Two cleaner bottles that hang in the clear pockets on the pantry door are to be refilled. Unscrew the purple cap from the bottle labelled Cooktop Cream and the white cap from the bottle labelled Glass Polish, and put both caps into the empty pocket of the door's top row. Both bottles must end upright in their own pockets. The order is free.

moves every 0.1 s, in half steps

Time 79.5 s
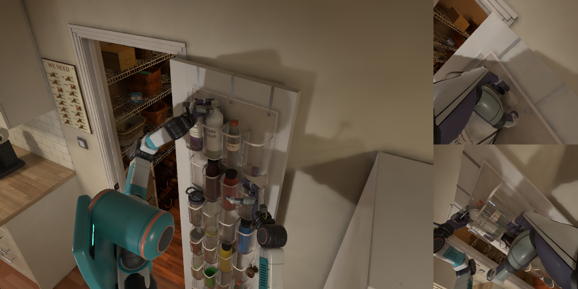C534 R524679445418500557557500582093t515490622i521603619m504605623r488606619l472602598e538737339 L501631520592500539539500408047t515485622i524423623m506423623r492469578l482468570e421689513

Lt500497500i500505500m500505500
Lt500497500i500505500m500505500
L506500499t500497500i500505500m500505500
Lt500497500i500505500m500505500
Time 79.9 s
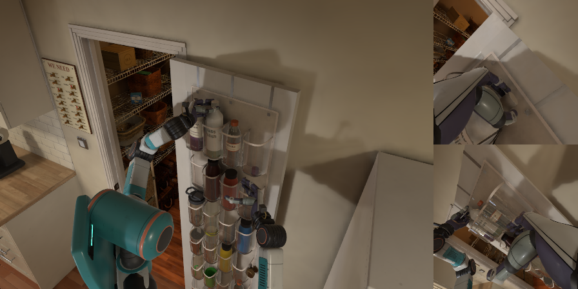C534 R524679445418500557557500582093t515490622i521603619m504605623r488606619l472602598e538737339 L502631520592500539539500408037t515482622i524429623m506429623r492469578l482468570e421689513

Lt500496500i500505500m500505500
R495498498 Lt500495500i500505500m500505500
R496498500 Lt500495500i500506500m500505500
Lt500495500i500506500m500505500
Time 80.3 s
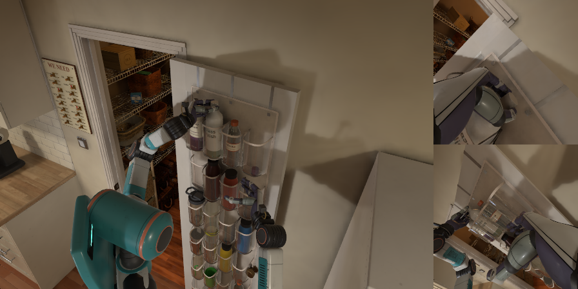C534 R524679445418500557557500582093t515490622i521603619m504605623r488606619l472602598e538737339 L501631520592500539539500408028t515478622i524435623m506434623r492469578l482468570e422689513

Lt500496499i500502499m500502499
Lt501488497i499505499m500504498r500500497l501500498
Lt502480494i498508498m500507497r500501496l501501496
Lt502479493i498510497m499509496r500501496l502501496
